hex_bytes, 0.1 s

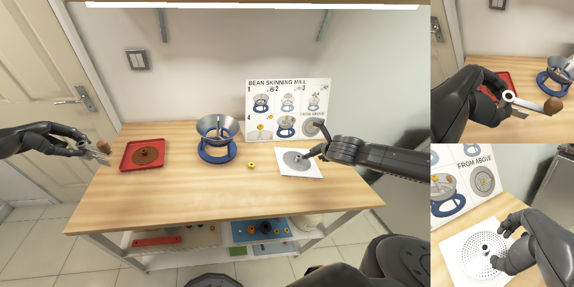R 387 467 446, -24 88 40, 86 1 51, 40, tips 15 19 124, 24 74 125, 6 75 125, -10 40 66, -21 39 60. L -340 287 291, 68 71 18, 25 0 -97, 17, tips 16 -31 124, 24 -64 125, 6 -63 125, -11 -43 56, -22 -42 51. Base. Head -20 41. Camera 550, 1 68 74, 100 -1 0

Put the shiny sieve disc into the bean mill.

8047FB80580080080094A800800800800800800800800800800800800800800800800800800800800800FA3800800800800800800800800800800800800800800800800800800800800
